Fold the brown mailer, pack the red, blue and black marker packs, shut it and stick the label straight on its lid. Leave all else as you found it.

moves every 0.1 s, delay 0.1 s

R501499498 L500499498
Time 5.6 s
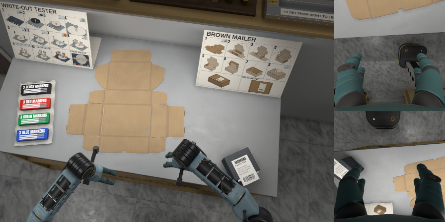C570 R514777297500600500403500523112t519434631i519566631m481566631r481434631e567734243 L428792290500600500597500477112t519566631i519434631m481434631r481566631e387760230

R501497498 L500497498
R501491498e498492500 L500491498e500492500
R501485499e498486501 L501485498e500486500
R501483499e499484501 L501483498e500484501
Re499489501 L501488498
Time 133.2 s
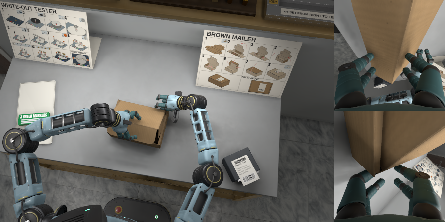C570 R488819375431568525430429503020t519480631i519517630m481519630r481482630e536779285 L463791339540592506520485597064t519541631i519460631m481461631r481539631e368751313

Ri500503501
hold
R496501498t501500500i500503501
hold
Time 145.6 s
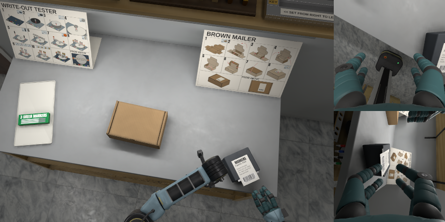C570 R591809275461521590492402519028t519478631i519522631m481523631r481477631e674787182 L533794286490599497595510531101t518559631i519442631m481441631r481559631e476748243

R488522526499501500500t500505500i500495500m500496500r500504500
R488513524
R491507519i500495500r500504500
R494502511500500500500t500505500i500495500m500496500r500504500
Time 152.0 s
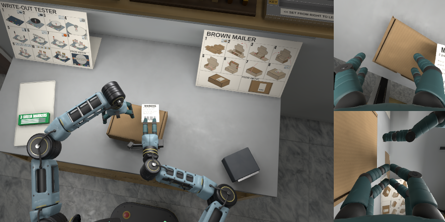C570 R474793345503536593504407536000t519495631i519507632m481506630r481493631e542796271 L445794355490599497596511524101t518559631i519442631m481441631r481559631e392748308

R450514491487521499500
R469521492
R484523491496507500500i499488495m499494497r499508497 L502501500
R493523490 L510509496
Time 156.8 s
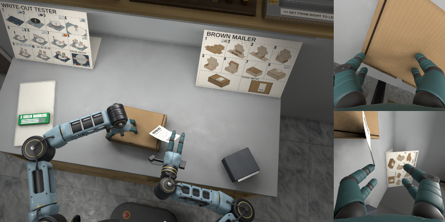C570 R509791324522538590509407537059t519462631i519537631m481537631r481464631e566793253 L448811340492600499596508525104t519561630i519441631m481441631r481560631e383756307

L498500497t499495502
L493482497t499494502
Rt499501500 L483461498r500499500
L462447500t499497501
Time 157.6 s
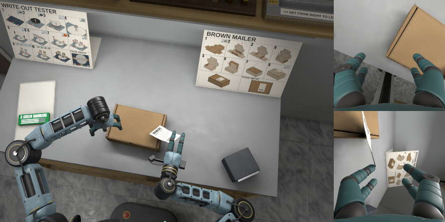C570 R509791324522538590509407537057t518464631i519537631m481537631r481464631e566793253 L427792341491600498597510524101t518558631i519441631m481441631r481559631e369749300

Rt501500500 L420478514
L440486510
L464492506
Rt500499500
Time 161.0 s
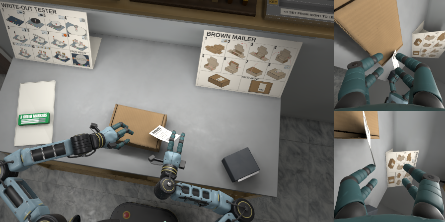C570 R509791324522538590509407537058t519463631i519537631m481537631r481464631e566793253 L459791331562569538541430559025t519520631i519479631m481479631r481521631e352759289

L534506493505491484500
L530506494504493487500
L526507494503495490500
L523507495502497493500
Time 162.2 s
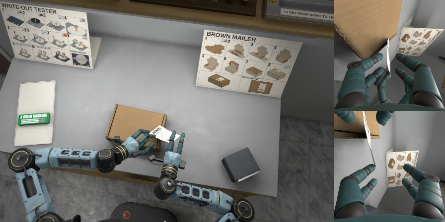C570 R509791324522538590509407537058t519463631i519537631m481537631r481464631e566794253 L480799328570549551514420558025t519520631i519479631m481479631r481521631e365772298

hold
hold
hold
hold
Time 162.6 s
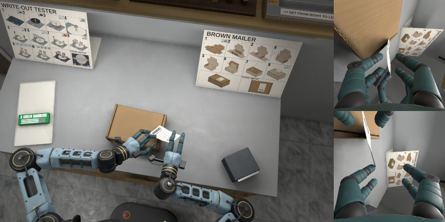C570 R509791324522538590509407537058t518463631i519537631m481537631r481464631e566794253 L480799328570549552514420558025t519520631i519479631m481479631r481521631e365772298

Rt501500500 L505505502e505501503
L510511506e511504505
L514514508e514505507
L513513509t500495500i500504500m500505500r500496500
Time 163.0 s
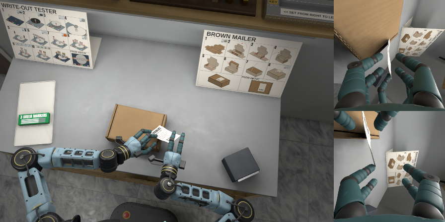C570 R509791324522538590509407537058t519463631i519537631m481537631r481464631e566793253 L483802330570549552514420558025t519520631i519479631m481479631r481521631e368773299

L510508506
L506505504t500495500i500504500r500496500
Lt500495500i500504500m500505500r500496500
Lt500495500i500504500m500505500r500496500
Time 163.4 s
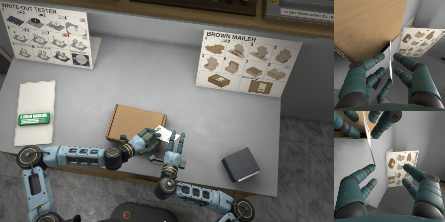C570 R509791324522538590509407537058t519463631i519537631m481537631r481464631e566794253 L485804332570549552514420558015t519514631i519483631m481484631r481516631e370774301

Lt500495500i500504500r500496500
Lt500495500i500504500m500505500r500496500
Lt500495500i500504500m500505500r500496500
Lt500495500i500504500m500505500r500496500
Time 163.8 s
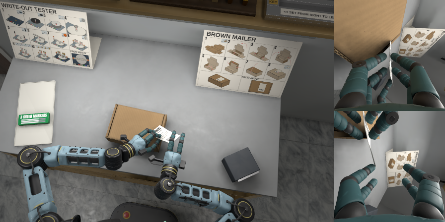C570 R509791324522538590509407537058t519463631i519537631m481537631r481464631e566794253 L485804332570549552514420558004t519508631i519488631m481489631r481512631e371774301

Lt500496500i500504500m500505500r500496500
Li500504500m500505500r500496500
Lt500499500i500505500r500496500
Lt500498499i500502499m500501499r500499499
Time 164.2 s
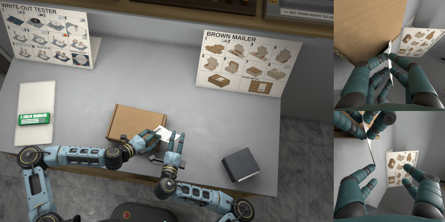C570 R509791324522538590509407537058t519463631i519537631m481537631r481464631e566794253 L485804332570549552514420558000t519506632i519491632m481494631r481508631e371774301

Lt500494497i500506497m500506497r500494497
Lt500491496i500510495m500511495r500490495
Lt500491496i500512494m500512494r500488495
Li500512494
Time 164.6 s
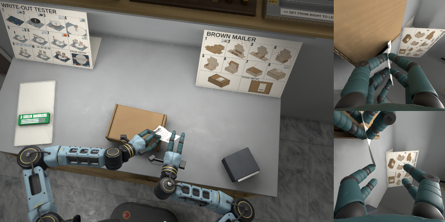C570 R509791324522538590509407537058t519463631i519537631m481537631r481464631e566794253 L485804332570549552514420558000t519504631i519492631m481495631r481507630e371774301

L499499499r500489495
L497497500
L495495502
L491492505
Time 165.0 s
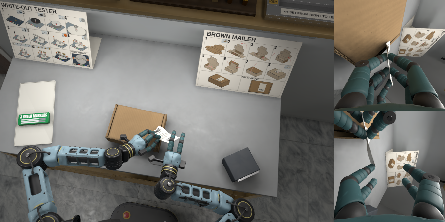C570 R509791324522538590509407537058t519463631i519537631m481537631r481464631e566794253 L485803332570549552514419558000t519503631i519492631m481495630r481507630e370774300

L487489509
L483487516501505501500
R499499499500499501500t499500500i500494500m500494500r500506501 L481486521502510501500
R497500504501495505500i500488500m500488500r500512500 L482486524503515502500
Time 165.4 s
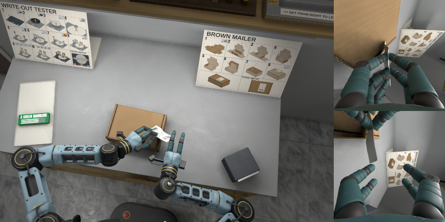C570 R509791324522538590509407537057t519463631i519536631m481536631r481465631e566794253 L481800336572549549517419557000t519504631i519492631m481495630r481507630e365770299

R494501510501489511500i500488500m500488500r500512500 L484487524503517501500
R493501513502485515500t500502500i500499500m500499500r500501500 L487487524503518501500e491468497
R492501513502483517500t501508500i500495499m500495499r500505499 L490488523503517501500
R490500510502483517500t501510500i500495500m500496500r500504500 L492489523504517501500
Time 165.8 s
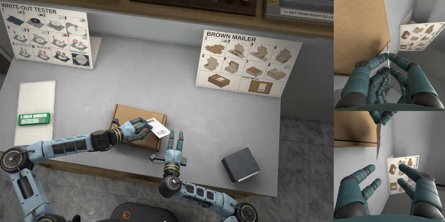C570 R506791328506538592516408537047t518465631i519528631m481528631r481473631e570792247 L476797343579550536528418550000t519504631i519492631m481495630r481507630e362761297

R489500508502482518500t500512500 L493491522504516502500
R488500506502482518500t500502500i500496500m500496500r500504500 L495493521504517502500
R488500504502482518500t500505499i500490498m500490498r500510498 L497494518503517501500
R488499502502482518500t500502500i500498500m500498500r500501500 L500496511502513500500
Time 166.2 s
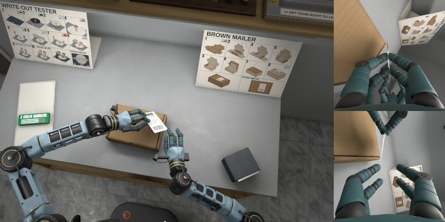C570 R502792331481535592526412539031t519473631i519521631m481521631r481479631e575790239 L475795350583551524538417541000t519504631i519492631m481495630r481507630e363760298

R487499501502482518500t500506499i500494499m500495499r500505499
R487499499502482518500t500502500i500504501m500504501r500495501
R487498498502483517500r500496501 L500499499501501500500
R490498498502487513500
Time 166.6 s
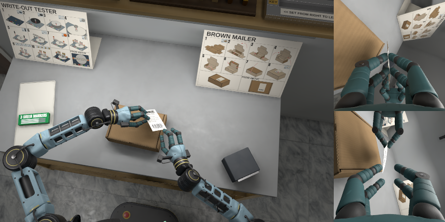C570 R498791331459528587534417543026t519478631i519520631m481521631r481479631e578787234 L475794352585550519541417538000t519504631i519492631m481495630r481507630e364763299

hold
R498499499
Ri500501500
hold
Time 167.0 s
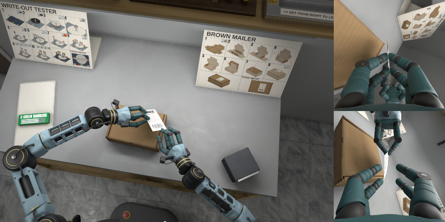C570 R496791331451524584537419545028t519478631i519522631m481522631r481478631e578786232 L475794352584550519541417537000t519504631i519492631m481495630r481507630e364763299

hold
R494507500501502505500
R489513502503505510500
R487515506503505510500
R488511510
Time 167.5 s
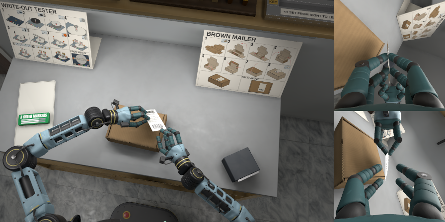C570 R494793331452520585543420543028t519478631i519522631m481522631r481478631e575793232 L475794352584550519541417537000t519504631i519492631m481495630r481507630e364763299

R490507512e488515512
R491504512t500504500i500494500m500495500r500505500
R493502510500500501500
R496501506t500504500m500495500r500505500
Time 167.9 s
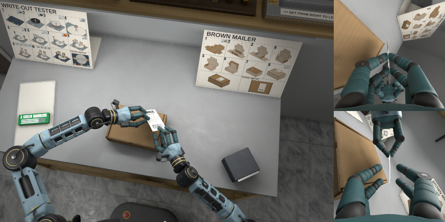C570 R491796335453517587547421541024t519479631i519520631m481520631r481480631e572798235 L475794352584550519541417537000t519504631i519492631m481495630r481507630e364763299

Rt500504500i500494500m500495500r500505500
Rt500504500i500494500m500495500r500505500
Rt500504500i500494500m500495500r500505500
Rt500504500i500494500m500495500r500505500
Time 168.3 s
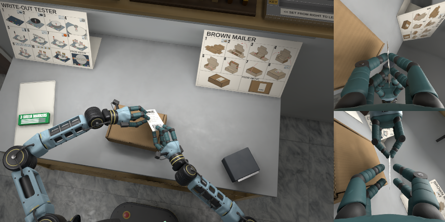C570 R490796336453517587547422541013t519484631i519513631m481515631r481485631e571798236 L475794352584550519541417537000t519504631i519492631m481495630r481507630e364763299

Rt500504500i500494500m500495500r500505500
Rt500504500i500494500m500495500r500505500
Rt500504500i500495500m500495500r500505500
Rt500504500m500495500r500505500
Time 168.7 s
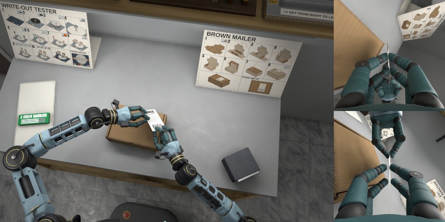C570 R490796336453517587547422541001t519489631i519507631m481509631r481491631e571798236 L475794352584550519541417537000t519504631i519492631m481495630r481507630e364763299

Rt500504500m500496500r500504500
Rt500505500m500499499
Rt500501500i500496499m500497499r500503499
Rt500503498i500491496m500492496r500508496
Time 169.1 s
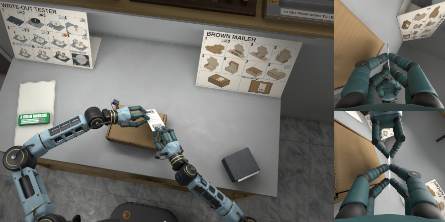C570 R491796336453517587547422541000t519492631i519507632m481508632r481493632e571798236 L475794352584550519541417537000t519504631i519492631m481495630r481507630e364763299

Rt500506496i500486493m500487494r500512494
Rt500508496i500485492m500485493r500514493
Ri500486493r500513494 Lt500495498i500509496m500508497r500491496
Rm500486494 L499499499t500498499i500503499m500503499r500497499
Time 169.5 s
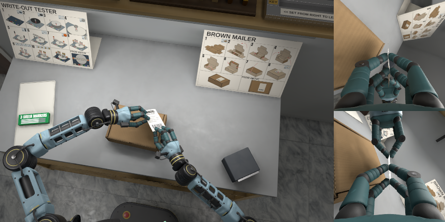C570 R491796336453517587547422541000t519492631i519504631m481506631r481494631e571798236 L475794352584550519541417537000t519504631i519492631m481495630r481507630e364763299

Ri500487494m500487494 Lt500501500i500499500m500499500r500501500
Lt500503500i500497500m500497500r500503500
L499499499t500505500i500495500m500495500r500505500
Lt500519500i500482500m500482500r500518500
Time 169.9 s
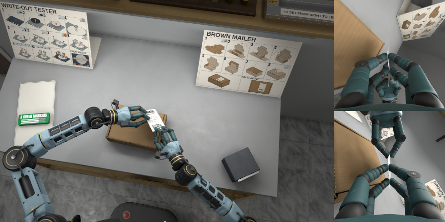C570 R490796336453517587547422541000t519492631i519504631m481506631r481494631e571798236 L475794352585550519541417537000t519506631i519490631m481493631r481509631e364763299

Lt500520500i500476499m500481500r500518500
Li500476498m500485500r500513500
Li500482498
R500499499
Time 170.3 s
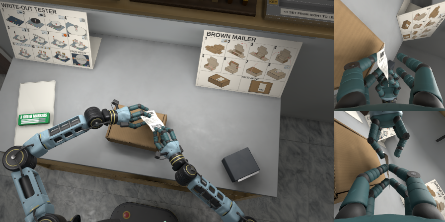C570 R490796336453517587547422541000t519492630i519504631m481506631r481494631e571798236 L475794352585550519541417537042t519525631i519467630m481475631r481526631e364763299

hold
L499499499i500498500
Li500501501
L498499498i500503501
